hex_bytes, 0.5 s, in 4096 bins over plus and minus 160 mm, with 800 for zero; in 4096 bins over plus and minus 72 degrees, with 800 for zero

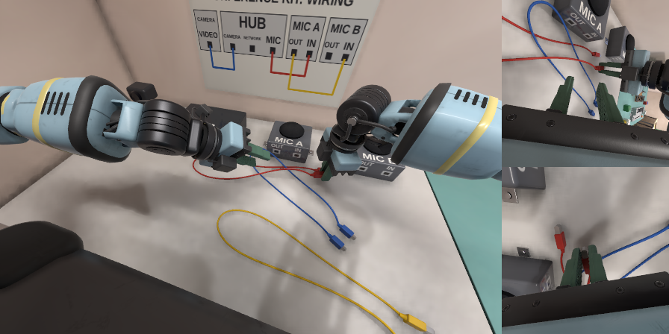R 203 390 320, -1 100 9, 3 9 -100, 12. L 17 307 298, 73 62 29, 68 -70 -22, 36. Base. Camera 438, 0 75 66, 100 0 0

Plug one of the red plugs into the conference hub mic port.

6627EE79290D7A3619FF37987E881A800800800AC8800800800
